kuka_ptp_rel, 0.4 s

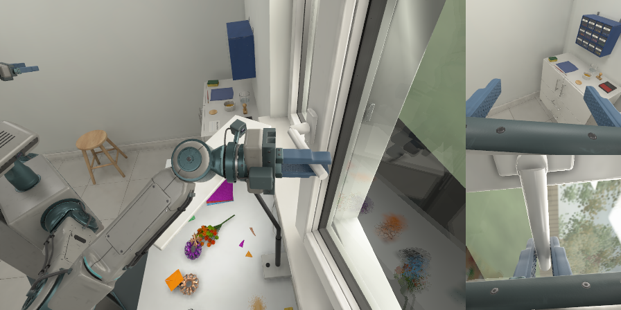R joints 21 121 76 -126 49 -39, 433 -858 1548, 57 -82 -1, 1 0 100, 17. L joints 69 107 119 -87 84 33, 324 521 1459, 94 20 -29, 20 -98 0, 110. Torso joints 671. Camera 148 -966 1849, 49 54 -68, 66 -74 -11

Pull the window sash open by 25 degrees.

R: PTP_REL {A1 22.08, A2 -10.07, A3 7.14, A4 4.52, A5 8.93, A6 -19.81}
R: GRIP(0.0)
L: PTP_REL {A1 -0.75, A2 0.83, A3 0.06, A4 0.36, A5 -1.01, A6 0.17}
